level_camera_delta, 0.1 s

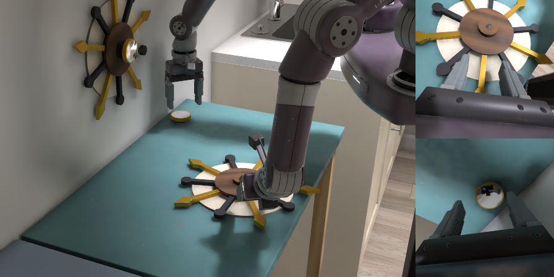R -59 668 1570, 0 100 0, -92 0 -40, 75. L 109 675 1093, -14 64 75, 98 0 18, 54. Base. Camera 1550, 1 45 89, 100 -1 0

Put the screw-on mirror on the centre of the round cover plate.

R491528500 L500500500
